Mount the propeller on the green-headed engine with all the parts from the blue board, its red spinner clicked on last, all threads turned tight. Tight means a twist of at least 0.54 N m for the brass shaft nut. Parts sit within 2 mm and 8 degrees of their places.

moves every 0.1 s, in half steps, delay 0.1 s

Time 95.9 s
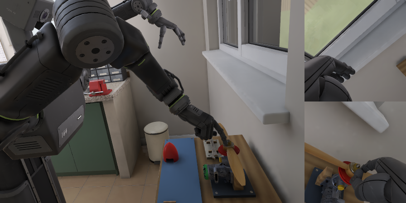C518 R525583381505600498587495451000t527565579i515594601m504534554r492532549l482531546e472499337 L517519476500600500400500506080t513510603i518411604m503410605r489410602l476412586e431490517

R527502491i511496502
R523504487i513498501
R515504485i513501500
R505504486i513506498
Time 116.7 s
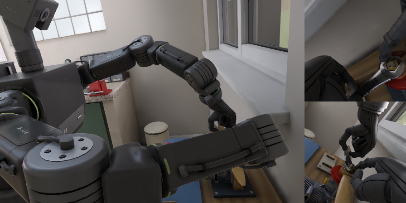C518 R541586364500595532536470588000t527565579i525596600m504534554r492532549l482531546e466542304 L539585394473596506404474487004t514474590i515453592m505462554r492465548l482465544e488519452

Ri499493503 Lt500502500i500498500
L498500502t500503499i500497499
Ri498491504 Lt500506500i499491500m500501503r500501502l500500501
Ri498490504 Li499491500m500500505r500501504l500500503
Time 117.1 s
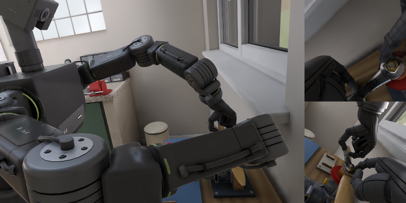C518 R541586364500595532536470588000t527565579i525596600m504534554r492532549l482531546e466542304 L539585393473596506404474487006t514476591i515451592m505462554r492465548l482465544e488519452

Ri498489504 Lt500502500m500500505r500501503l500501503
Lm500500505
Lm500501504r500500502l501502503
L498498504498502494500i500500499
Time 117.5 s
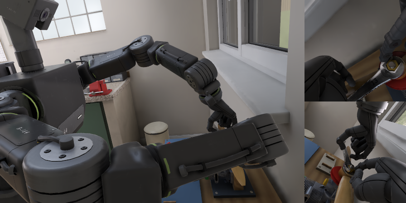C518 R541586364500595533536470588000t527565579i524594601m504534554r492532549l482531546e466542304 L539585394473596506404474487014t514480590i514442592m505463559r492466552l482466547e488519452

Ri498490503 L496498508495504482500
L493498514493508474500r500500502l500500501
Ri498489503 L493498518492508468500l500500501
Ri498488504 L495500522492510470500
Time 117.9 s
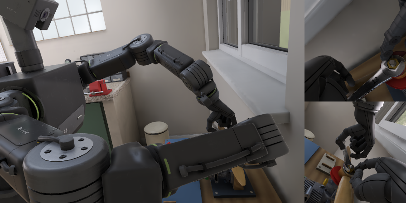C518 R541586364500594533536469588000t527565579i524594601m504534554r492532549l482531546e466542304 L539585394479598505403480489014t514479590i514442591m505464562r492466553l482468549e488518455

L498502528492510472500r500500501
L501502526493510480500
L501502518
Ri498488503
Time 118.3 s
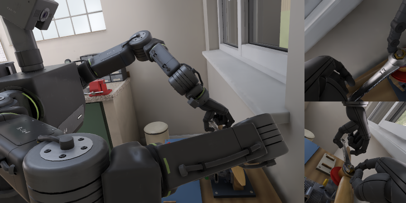C518 R541586364500594533536469588000t527565579i524593602m504534554r492532549l482531546e466542304 L539585398498600500400498496014t514479590i514442591m505464562r492466555l482468550e487515463

hold
hold
hold
Ri499488504 L508498500500508500500
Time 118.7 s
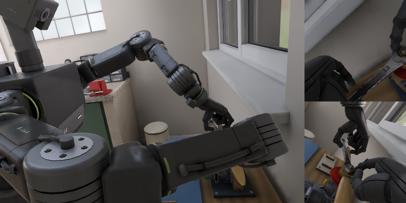C518 R541586364500594533536470588000t527565579i524593601m504534554r492532549l482531546e466542304 L539585399500600500400500497014t514479590i514442591m505464562r492466555l482468550e487515465

L516498501500516500500
R498508498 L522498499500522500500
R496508498 L524500499500522500500
R496508498 L524500499500522498500t500499500
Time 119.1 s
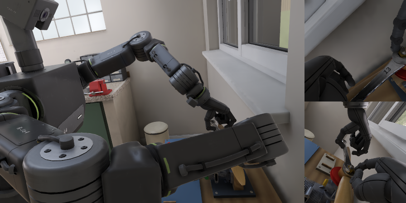C518 R541586364500595533536470588000t527565579i524593602m504534554r492532549l482531546e466542304 L541585399500600500400500504014t514480591i514442591m505464562r492466555l482468550e487516466

R496508498i498487504 L524500497500522498500
L522500497500522500500
R498508498 L522500495500520500500
Ri499487503 L520500495500520500500t500497498
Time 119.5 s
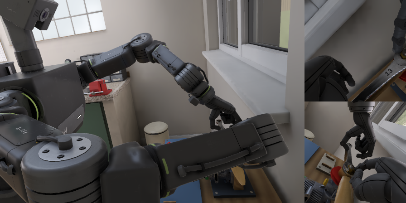C518 R540586364500594533536469588000t527565579i524593602m504534554r492532549l482531546e466542303 L545585398500600500402500517015t514481591i514442591m505464562r492466555l482468550e488518467

L520502495500518500500t499496498
R498510498 L518502493500516500500
L518500493500514500500
Ri500488503 L514500493498514500500t499495498
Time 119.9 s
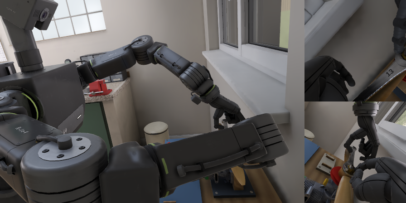C518 R540586363500594533536469588000t527565579i523592602m504534554r492532549l482531546e466542303 L548585398500600500404500527016t515481591i514442591m505464562r492466555l482468550e488520467

L514502495498512500500
L510502497t500493497
hold
Lt499492497
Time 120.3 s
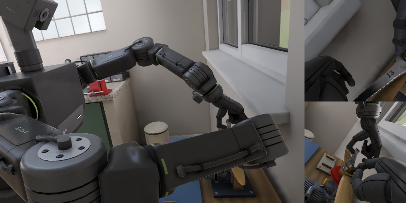C518 R540586363500594533536469588000t527565579i524592602m504534554r492532549l482531546e466542303 L550585397500600500406500535016t514482591i514442591m505464562r492466555l482468550e489521467

hold
Lt499491496
hold
L496500500t500490496
L484500499
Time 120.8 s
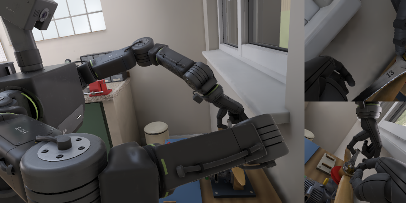C518 R540586363500594533536469588000t527565579i524592602m504534554r492532549l482531546e466542303 L550585397500600500406500535015t514481591i514442591m505464562r492466555l482468550e489521467

Ri500489504 L474500491502498500500
R496508500 L473498475
L478496469
Ri499489503 Lt501497499
